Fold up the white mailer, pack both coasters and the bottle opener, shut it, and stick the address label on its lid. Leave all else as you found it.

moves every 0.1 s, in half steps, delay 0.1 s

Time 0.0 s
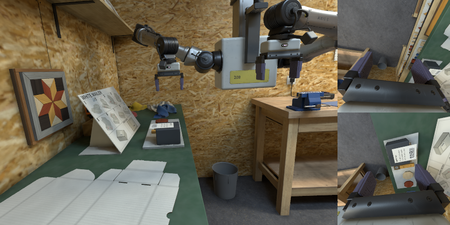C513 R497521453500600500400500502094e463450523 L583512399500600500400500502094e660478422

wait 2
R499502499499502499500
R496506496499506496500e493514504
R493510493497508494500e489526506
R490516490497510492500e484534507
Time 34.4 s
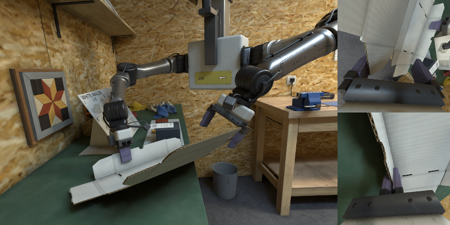C513 R454578403514597478553474419002e444502488 L530549379447585505440458568094e627477395

hold
L500500500500500500460
L501496499500500500460
L503492494500500500460
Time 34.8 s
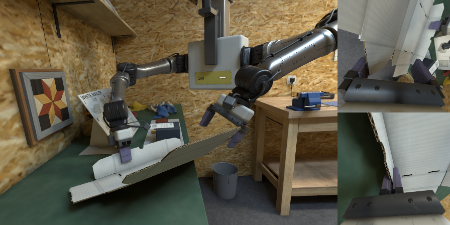C513 R454578403514596478553474419002e443502489 L530549379447585505440458568093e627477395

L504490493500500500460
L504488493500500500460
L504488493500500500460
L504488493500500500460
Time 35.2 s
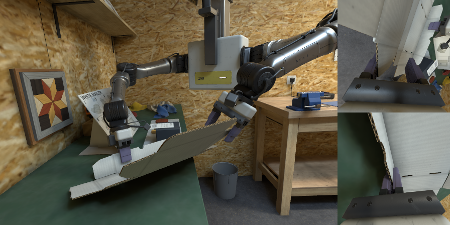C513 R454578403514596477552474419002e443502489 L531547378447585505440458568057e628477395

L501492496500500500460
L501496499500500500460
L500500500500502500465
hold
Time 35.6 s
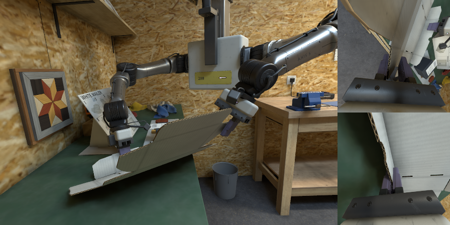C513 R454578403514596477552474419002e443502489 L531545377447585505440458568021e629476396

hold
hold
hold
hold
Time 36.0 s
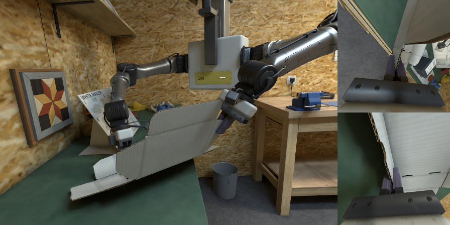C513 R455578402515596476551472418002e444502488 L530545377446584507442456568002e629477395

L499510510497500497500
L489526528497502500500
R494502503499500501500 L477524548492510500500
R501500501493502496500 L465506561487520499500
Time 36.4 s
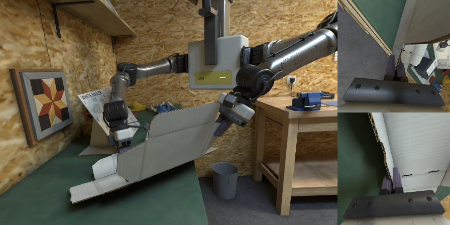C513 R454578403514597478553474419002e443502489 L529549381445583505442457569002e628478395

R503502500486504492500 L456496569484520493500e452482497
R501502501483504489500 L455494571480512486500e446486497
R501502501482504487500 L455498571477506483500e432482500
R503502500480504489500 L455506571477504483500
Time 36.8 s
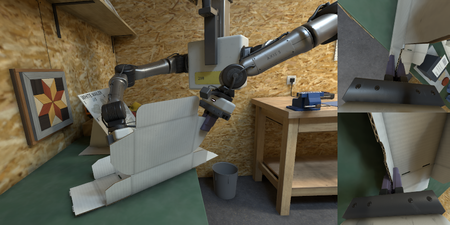C513 R453578404520593470551464422002e440503493 L521548393451587494446475580002e619473395

R503502500483504489500 L456514569476502482500
R503502500484504490500 L458522568476502479500
R503502500487504490500 L460530562476502479500
R503502500489504492500 L466534554479502482500
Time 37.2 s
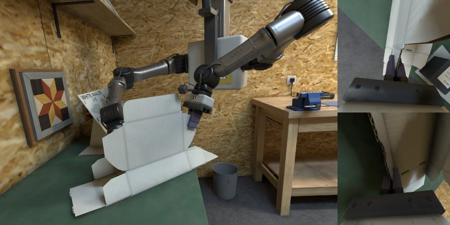C513 R453579404526588460548452427002e437507498 L513550406465590474444502583002e599467397

L486520525494502492500
R506500497501504501500 L510496490516502504500e530498493
R508500494508504506500 L528482460533502516500e585502480
R508498492513502507500 L537482449540502520500
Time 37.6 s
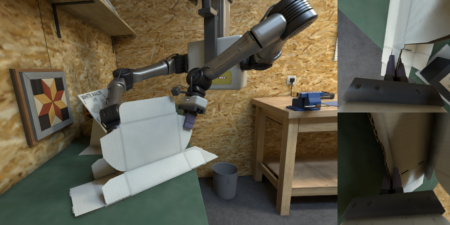C513 R452579405527586457547449428002e436508500 L510552409468589469445509583002e590467399

R507498493514502508500 L541488445542502523500
R504498496516502510500 L541492442544500524500
R503498494516502510500 L541500442545500525500
R503500494516502510500e521480470 L540510443542502525500
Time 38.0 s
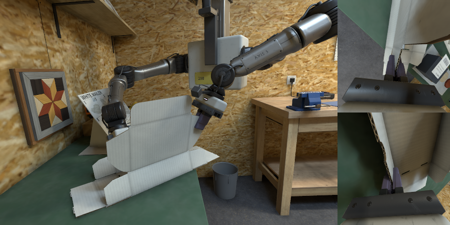C513 R454578404521592468550462422002e439505495 L520548396451587497447473580002e614472395

R503500494514502511500 L537516446538502524500
R501500496513502510500 L533516453534500520500
R500500497510502507500 L521510470524500513500
L508504489
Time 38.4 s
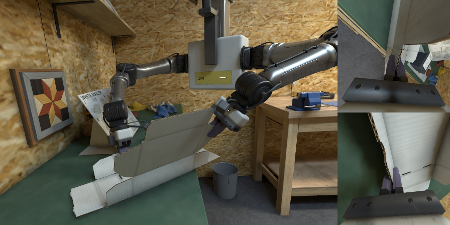C513 R454578403515596476552471419002e443502489 L526550385438577516453447571002e630488395

L501500499
hold
hold
L501500501501502501534
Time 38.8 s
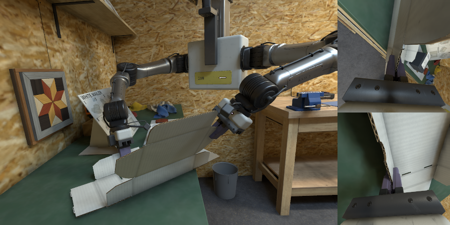C513 R454578403514596478552474419002e444502488 L527551384436575519455443569002e632491395

hold
hold
hold
R500500500
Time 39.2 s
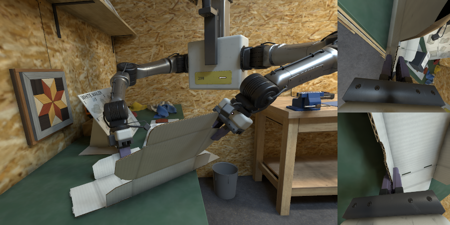C513 R454578403513597478552474419002e444502488 L527551384436574520455443569019e632491395

hold
hold
hold
hold
L511500508
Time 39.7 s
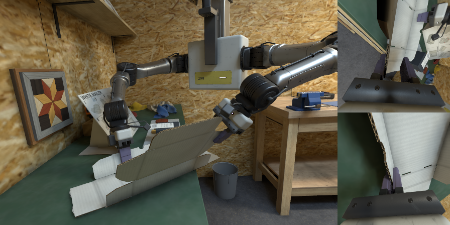C513 R454578403513597477552474418002e444501488 L527551384436574520456442569036e632491395

L530498521
L554496534e552484516
L568496542
R503500506500506500500 L548506528490502493500
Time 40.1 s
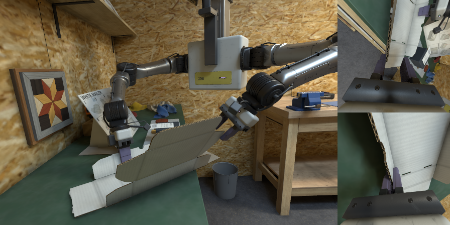C513 R454578403513596477552474418002e444502488 L535551389436574520455443569036e638490397

R503500511500514500500 L511524500476504487500
R503500517501522501500 L480538477462506482500
R504500521503530500500 L473546467452510480500
R510502524500534500500e490472510 L473548462448512482500e434494484
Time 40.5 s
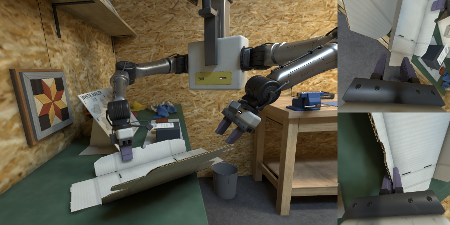C513 R455578405510596476541474413002e442500490 L537556388444583506453463580036e639485397

R514502525500536500500 L475548458448514484500e448518487
R516500524503536500500 L465548450453516490500e443526489
R517500523503536500500 L455550443463520494500e436526490
R516500518503532500500 L452542441477522497500e434518493
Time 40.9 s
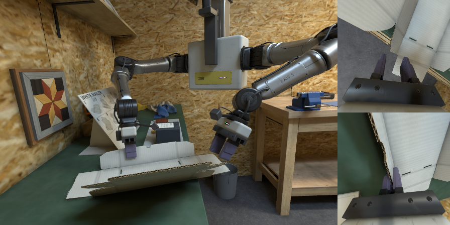C513 R458578410505596474520473406002e440494492 L532565380451586484460495591036e626487394

R513500516500526500500 L455528446489522500500e445520496
R508502508500516500500 L470514465494514500500
L489506486
hold
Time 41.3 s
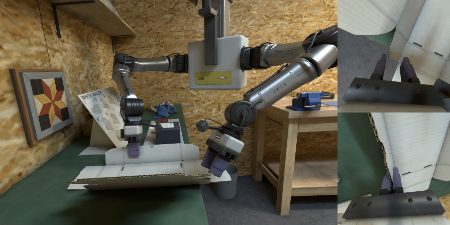C513 R460578413499596473501473404002e440491492 L523572370450584481474506596036e615491393

hold
L486524494500502500500
L473548490503502500500
L467546501507490499500
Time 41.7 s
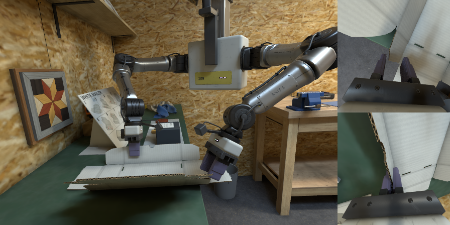C513 R461578413499596473501473404002e440491492 L521576368450585482475506597036e613492393

L473524516513476499500
L480498528518464496500
L482480538524456493500
L476470538525450494500e470480501
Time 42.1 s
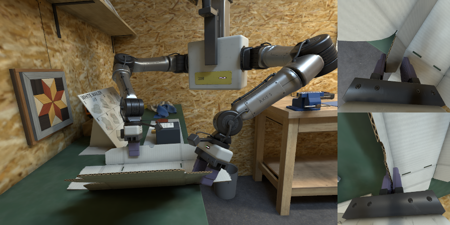C513 R460578413499597474501474403002e440491492 L516579372455588482456496589036e606497393

L472468531524448496500e466478503
L467470524521448496500e462486504
L462474518521448496500e453486507
L459480513520448497500
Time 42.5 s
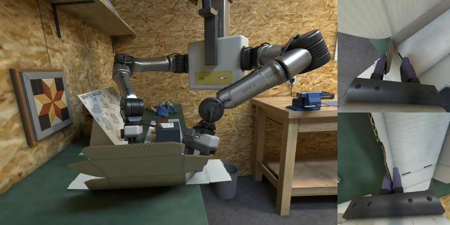C513 R460578413500596474500474404002e440491492 L511573378464592482428486568036e599493394

L456484507517448500500
L455496503517448500500
R501500501501498501500 L451504499516448501500
L442514493514450503500
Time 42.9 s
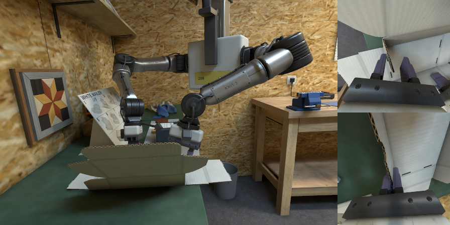C513 R460578413499596473500473404002e440491492 L500571379473595483406479528036e588493396

L438524486511456503500
L448528476506472503500
L465528473503488503500
L483518480501496501500
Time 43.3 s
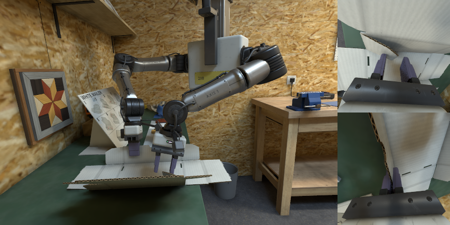C513 R460578413499596474500474404002e440491492 L488575376476596483403476500036e574500401

L499504496500500500500e492498503
L518484513496508499500
L538468530494516497500
L549450550496516499500
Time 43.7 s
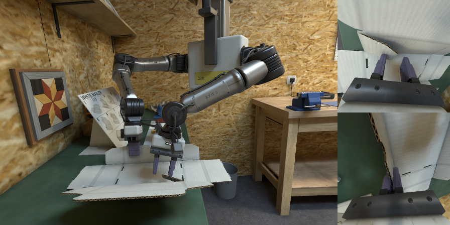C513 R460578413499596474501474404002e440491492 L488575375476596483403476501036e573501402

Re499500501 L552440569497512497500e561432476
L552442583500506497500e551432483
L554456593503500497500
L559480599504494496500
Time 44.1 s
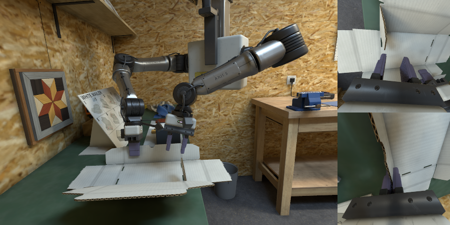C513 R460578413499596474501474404002e440491492 L500563391476596482403478510036e585488397

L562500602506492494500e528480494
L565510602506490494500e521490496
L564516598506490494500e514498497
L552536581507492496500
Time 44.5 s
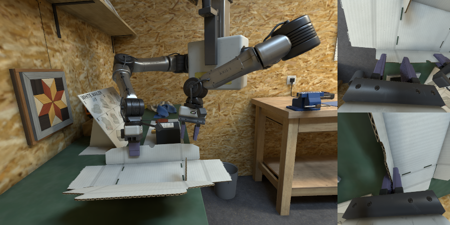C513 R460578413499596474501474404002e440491492 L512562410480597484402480504036e592483396

L535556558506494497500
L520572528
Re499500501 L507574501e490546501
R500502500 L510548467
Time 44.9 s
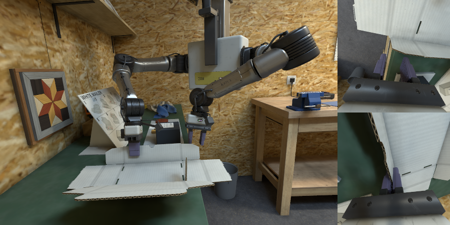C513 R460578413499596474501474404002e440491492 L520575423483598486402482499036e592490395

L516512442
L510490431
L493484431
L472484441e496486501
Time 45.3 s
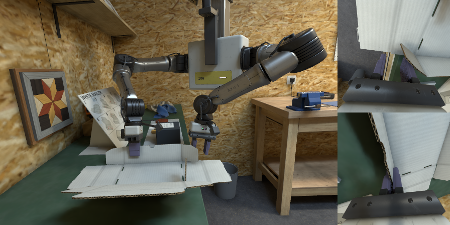C513 R461578413499596474500474404002e440491492 L522578411483598486402483499036e596492394

L453486450e472490506
L439488465e458500508
L432492480e445506513
L432502503e438508517
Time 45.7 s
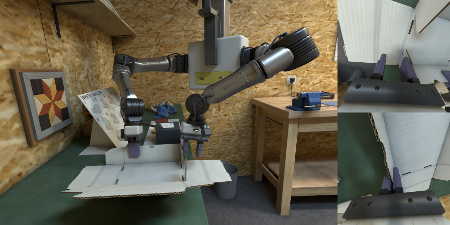C513 R460578413499596474500474404002e440491492 L511575401483598487402483499036e591491395

L435506520
L449508531
L466510534
L483508523
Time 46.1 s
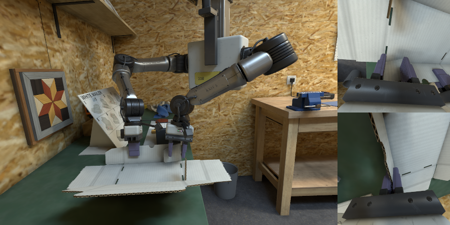C513 R460578413499596474501474404002e440491492 L499576406483598486402483499036e579493399

L494498506
L501478487
L503456475500502500500
L504436479497510497500e513454496
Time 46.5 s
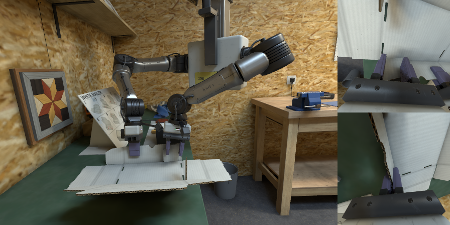C513 R460578413499596474501474404002e440491492 L498574406483598486402482499036e577493400

L504428496496520493500
L499452510494536489500
L494484517493548484500
L492502520492554483500
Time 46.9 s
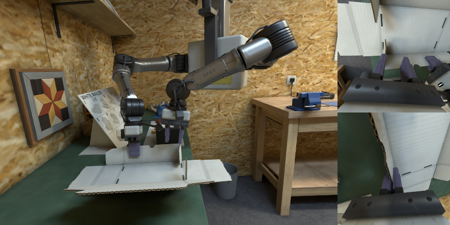C513 R460578413499596474501474404002e440491492 L498562405486598486403489519036e579484399

L492502520492554483500
L493504518492554483500e469492514
L492502517492554483500
L492502517492556483500
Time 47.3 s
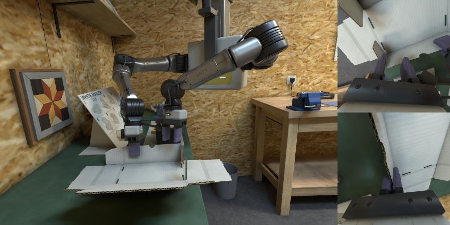C513 R460578413499596474501474404002e440491492 L496563409492598484418503557036e573483402

L493504516492554483500
L493504516492554483500
L492502517492554483500e473492516
L493502518492554483500e476488516
